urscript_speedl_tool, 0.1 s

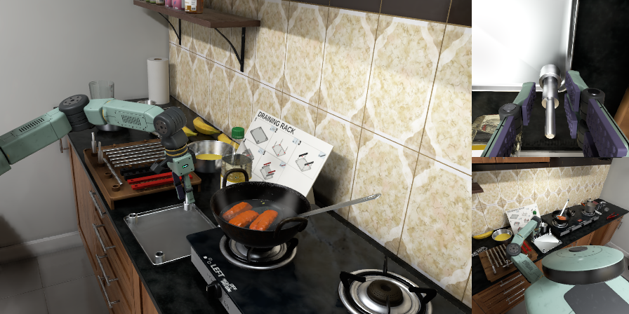R -123 646 1210, 18 98 10, -51 0 86, 32. Base. Camera 699, 1 39 92, 100 -4 0

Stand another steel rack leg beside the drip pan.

speedl(in_tool([-0.002, 0.001, -0.009, 0.00, 0.00, 0.00]), a=5)
rq_move(188)
set_base([0.000, 0.000, 0.00])
